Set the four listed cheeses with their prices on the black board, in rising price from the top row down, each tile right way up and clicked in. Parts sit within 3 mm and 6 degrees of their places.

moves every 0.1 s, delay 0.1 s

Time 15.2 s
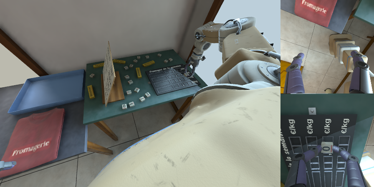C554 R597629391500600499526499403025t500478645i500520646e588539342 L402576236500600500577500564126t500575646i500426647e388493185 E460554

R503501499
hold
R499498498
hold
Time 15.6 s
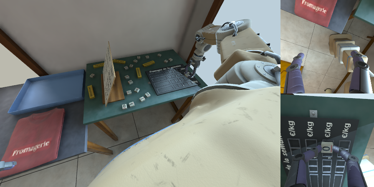C554 R598630392500600499528499404025t500478645i500520646e588540342 L402576236500600500577500564126t500575646i500426647e388493185 E460554

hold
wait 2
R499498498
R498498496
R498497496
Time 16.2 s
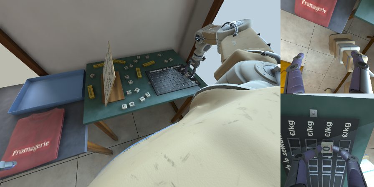C554 R598630391500600500528500404025t500478645i500520646e589539341 L402576236500600500577500564126t500575646i500426647e388493185 E460554

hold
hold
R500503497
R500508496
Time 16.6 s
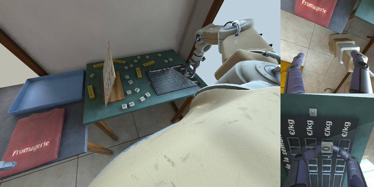C554 R598631391500600500528499404025t500478645i500520646e589540341 L402576236500600500577500564126t500575646i500426647e388493185 E460554

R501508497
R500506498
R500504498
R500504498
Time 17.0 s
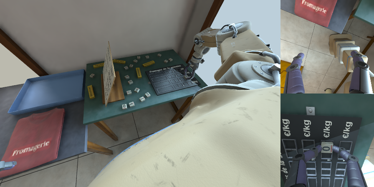C554 R598634391500600499528499404025t500478645i500520646e589541341 L402576236500600500577500564126t500575646i500426647e388493185 E460554

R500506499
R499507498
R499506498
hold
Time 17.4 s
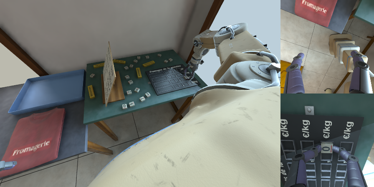C554 R598636391500600500528500404025t500478645i500520645e588543342 L402576237500600500577500564126t500575646i500426647e388493186 E460554

hold
R500503498t500517494i500474490
R500500498t500499500i500499500
R500498498t500498500i500502500
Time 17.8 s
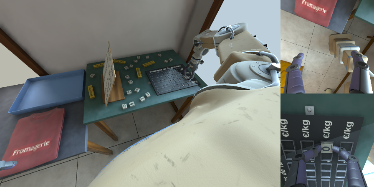C554 R598636391500600500528500404027t500477645i500520646e588542342 L402576237500600500577500564126t500575646i500426647e388493185 E460554

R500495498t500496500i500504500
R499489498t500496500i500503500
R498483496t500499500i500499500
R490480492500496500500i500503500
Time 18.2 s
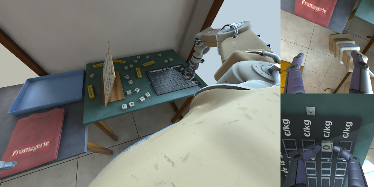C554 R598633391500600500528500404034t500473645i500524646e589541341 L402576236500600500577500564126t500575646i500426647e388493185 E460554

R479481486500491500500t500500501
R465484479500485500500t500499501
R455488473500480500500i500502501
R447490469499477500500
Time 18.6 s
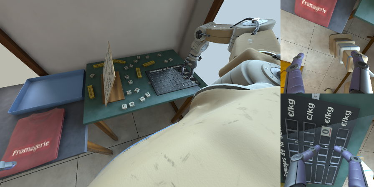C554 R586626384500600500544500410037t500473646i500526646e597537336 L402576236500600500577500564126t500575646i500426647e388493185 E460554

R444492467499476500500
R442494466499475500500
R442495465499474501500
R443497465499475501500
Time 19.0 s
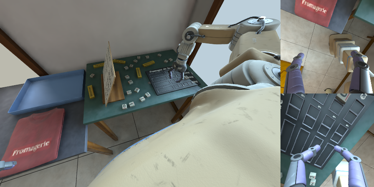C554 R562623371501600501574500432038t500473646i500527647e598536336 L402576236500600500577500564126t500575646i500426647e388493185 E460554

R443499466499475500500
R441500465498475500500
R441500465498475501500
R441501465499475501500e448491518
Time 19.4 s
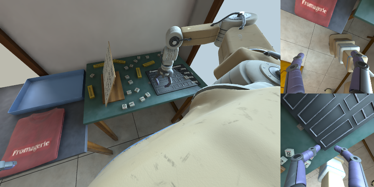C554 R533623355501600501595499469038t500473646i500527647e580534345 L402576237500600500577500564126t500575646i500426647e388493185 E460554

R443502466499475501500e440488514
R444504466499476500500e437493510
R444506466499476500500
R447508469499477501500
